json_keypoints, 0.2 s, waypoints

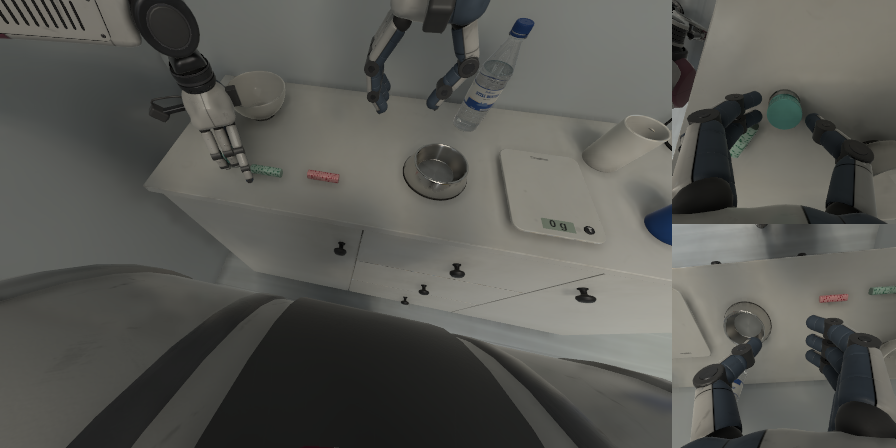R 559 -26 214, 0 0 -100, 0 100 0, 51, tips 0 -36 145, 23 33 146, 0 33 146, -23 33 146. L 571 314 34, 0 0 -100, 87 50 0, 50, tips 0 35 145, 23 -33 147, 0 -33 147, -23 -103 129. Camera 244 13 405, 45 9 -89, 20 -98 0
{"right": {"points": [558.7, -25.6, 334.4, 558.7, -61.3, 214.4, 558.7, 10.1, 214.4], "thumb": [0.0, -35.6, 144.7], "index": [23.0, 33.4, 146.3], "middle": [0.0, 33.4, 146.3], "ring": [-23.0, 33.4, 146.3]}, "left": {"points": [571.6, 313.9, 154.4, 601.9, 331.4, 34.4, 540.8, 296.4, 34.5], "thumb": [0.0, 34.8, 145.0], "index": [23.0, -33.4, 146.7], "middle": [0.0, -33.4, 146.7], "ring": [-23.0, -102.6, 128.8]}}

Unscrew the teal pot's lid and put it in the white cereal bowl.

{"right": {"points": [557.8, -25.9, 334.3, 557.8, -61.7, 214.3, 557.8, 10.1, 214.3], "thumb": [0.0, -35.6, 145.1], "index": [23.0, 34.1, 146.3], "middle": [0.0, 34.1, 146.3], "ring": [-23.0, 34.1, 146.3]}, "left": {"points": [571.8, 314.3, 155.6, 597.5, 329.0, 35.4, 544.9, 299.0, 35.8], "thumb": [0.0, 30.4, 145.0], "index": [23.0, -28.9, 146.7], "middle": [0.0, -28.9, 146.7]}}
